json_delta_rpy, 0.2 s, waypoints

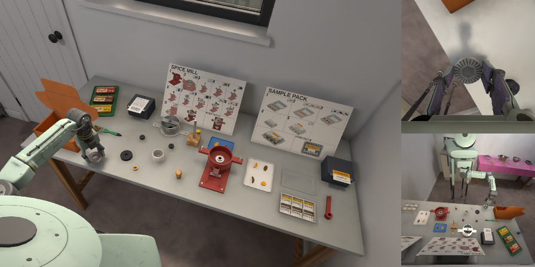R 747 163 49, 0 0 -100, 70 -71 0, 57. Base. Camera 37 -222 1004, 66 -9 -74, -6 -100 7

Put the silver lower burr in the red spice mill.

{"arm": {"position": {"x": -13.0, "y": -44.7, "z": 27.0}, "rotation": {"roll": 0.0, "pitch": 0.0, "yaw": -1.0}, "grip": 0.39}}
